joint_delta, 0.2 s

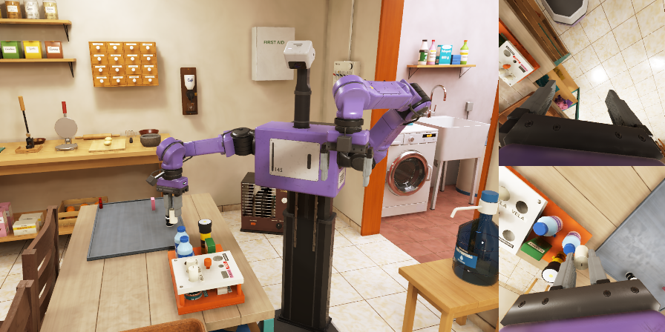R joints 74 61 117 105 38 129 -7, 499 -293 1022, 4 0 -100, 5 -100 0, 26. L joints 152 33 38 79 -4 -115 62, 519 273 1231, 0 0 -100, 0 100 0, 94. Torso joints 767. Base. Camera 1445 456 1534, -86 -42 -29, -44 90 0

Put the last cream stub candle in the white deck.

R537378466406470488495492 L500500500500501500500500 B500500500
